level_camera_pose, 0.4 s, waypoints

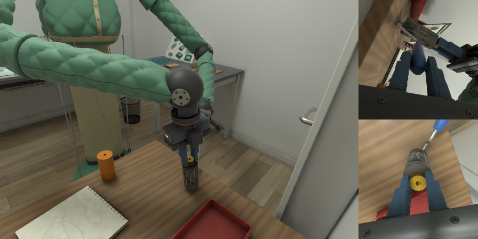R 40 352 423, 13 99 8, 85 -15 51, 22. L 78 396 579, -20 12 -97, 16 -97 -16, 23. Base. Camera 472, 2 48 88, 100 -3 0
R510588356513599508585485551022 L520599395480512403516403484023 B500500500

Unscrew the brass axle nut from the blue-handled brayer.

R510588356512599508578486561034 L520599395480512403516403484014
